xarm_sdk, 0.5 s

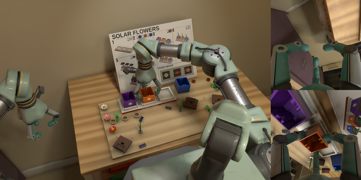R 569 -63 63, -11 -1 -99, 47 -88 -4, 55, tips 0 -39 144, 24 14 133, -34 21 144. L 448 386 147, 0 0 -100, 13 -99 0, 42, tips 0 29 132, 25 -14 132, -25 -14 132. Base. Camera -115 177 847, 66 -18 -73, -29 -96 -3
right.set_servo_cartesian([569.2, -62.7, 62.5, -177.6, 5.8, 28.3])
right.set_gripper_position(329)
right.move_thumb(0.0, -39.0, 143.6)
right.move_index(24.4, 13.6, 132.6)
right.move_middle(-33.6, 20.9, 143.6)
left.set_servo_cartesian([448.4, 386.5, 146.6, -180.0, 0.0, 7.6])
left.set_gripper_position(252)
left.move_thumb(0.0, 29.4, 132.3)
left.move_index(25.0, -14.5, 132.3)
left.move_middle(-25.0, -14.4, 132.3)
base.move(0.0, 0.0, 0.0)

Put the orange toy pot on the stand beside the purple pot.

right.set_servo_cartesian([568.8, -62.8, 62.2, -177.5, 5.8, 28.4])
right.set_gripper_position(396)
right.move_thumb(0.0, -45.8, 148.6)
right.move_index(32.8, 18.2, 138.7)
right.move_middle(-40.2, 24.2, 146.8)
left.set_servo_cartesian([448.4, 386.7, 146.6, -179.9, 0.0, 7.6])
left.set_gripper_position(254)
left.move_thumb(0.0, 29.6, 131.6)
left.move_index(25.2, -14.7, 132.4)
left.move_middle(-25.2, -14.7, 132.5)
base.move(0.1, -0.1, 0.0)
